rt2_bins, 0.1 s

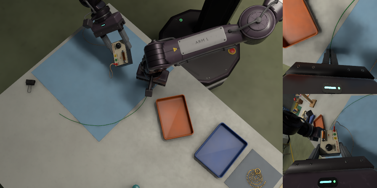R 540 -165 135, 23 72 -66, 50 -67 -55, 60. L 551 -15 12, 2 0 -100, 33 -95 0, 3. Camera 882 152 1060, -25 -16 -95, -57 82 1

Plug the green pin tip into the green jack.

0 128 128 128 128 128 128 140 128 128 129 128 128 128 254
